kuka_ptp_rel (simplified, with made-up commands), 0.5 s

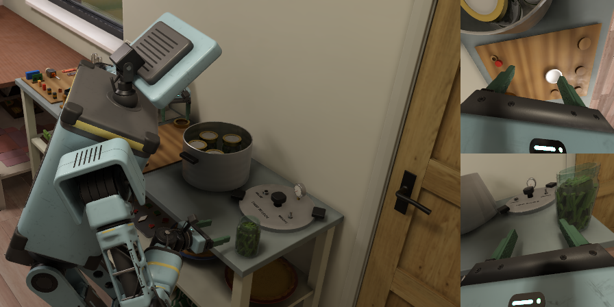R joints 44 38 -82 127 -48 -54 -101, 373 -19 50, 83 51 -21, 52 -85 -2, 86. L joints 135 114 -103 121 86 -100 -72, 260 556 169, 1 0 -100, -98 -18 -1, 87. Torso joints 436. Base. Camera 171 -1315 1082, 15 86 -49, 99 -13 7

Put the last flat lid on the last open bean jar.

R: PTP_REL {A1 -1.17, A2 6.88, A3 2.93, A4 2.21, A5 -1.78, A6 -3.66, A7 5.81}
R: GRIP(97.7)
L: PTP_REL {A1 -2.24, A2 13.83, A3 -9.13, A4 -1.52, A5 -9.85, A6 10.17, A7 9.26}
